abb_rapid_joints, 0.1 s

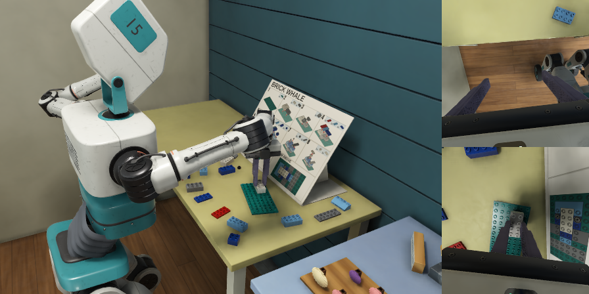R joints 104 10 -117 65 -67 75 -21, 559 -73 822, 0 0 -100, 94 -35 0, 24. L joints 113 111 -87 134 -78 113 -155, 219 440 910, 0 0 -100, 0 -100 0, 128. Torso joints 258. Base. Camera -189 -999 1569, 47 76 -45, 85 -52 1
T_ROB_R: MoveAbsJ [104.3,10.5,-116.6,65.4,-66.6,74.9,-20.8], vmax, fine, tool0;
T_ROB_R: g_MoveTo 24.2;
T_ROB_L: MoveAbsJ [113.5,111.4,-87.2,133.9,-78.4,113.5,-155.1], vmax, fine, tool0;
T_ROB_L: g_MoveTo 128.0;
Set_torso [257.8];
Set_base [0.0,0.0,0.0];

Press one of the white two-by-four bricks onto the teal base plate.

T_ROB_R: MoveAbsJ [103.6,10.0,-116.5,63.9,-66.3,75.4,-21.2], vmax, fine, tool0;
T_ROB_R: g_MoveTo 0.0;
